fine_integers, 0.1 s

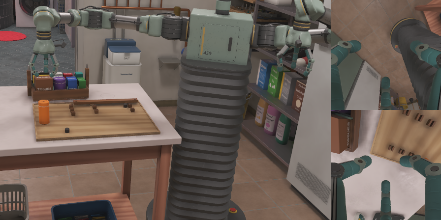R 277 -730 1051, 0 1 -100, 97 26 1, 54, tips 0 -36 146, 30 17 146, -30 17 146. L 369 286 1214, 0 0 -100, 34 -94 0, 92, tips 0 53 146, 47 -27 147, -46 -27 147. Base. Camera 2038 -36 1648, -93 -8 -37, -12 99 8
27659,-72955,105097,-19089,-24947,-123,5444,0,-3597,14644,3043,1746,14635,-3010,1706,14640,36854,28551,121402,-30939,-5416,12,9165,0,5344,14645,4678,-2743,14692,-4645,-2715,14664,0,0,0

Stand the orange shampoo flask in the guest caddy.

33483,-70944,103902,-19312,-24811,-108,4241,0,-3212,14594,2496,1449,14534,-2459,1458,14537,36864,28552,121402,-30946,-5422,-15,9157,0,5291,14640,4651,-2718,14692,-4661,-2667,14664,-2,-5,2
